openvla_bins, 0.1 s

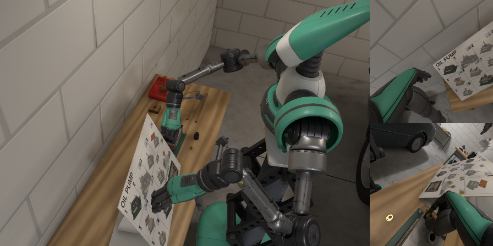R -47 65 1487, -11 73 67, -3 67 -74, 6, tips 14 32 124, 16 63 125, 7 43 71, -9 40 62, -21 39 56. L -16 215 943, -11 74 67, 99 14 0, 96, tips 15 12 123, 21 -106 124, 4 -106 125, -13 -107 122, -28 -104 102. Base. Camera 1132, 11 -74 -67

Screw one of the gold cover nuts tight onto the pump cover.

128 128 128 128 128 128 13 128 128 128 128 128 128 128 128 128 128 128 128 128 128 128 128 128 128 128 128 128 255 128 128 128 128 128 128 128 128 128 128 128 128 128 128 128 128 128 128
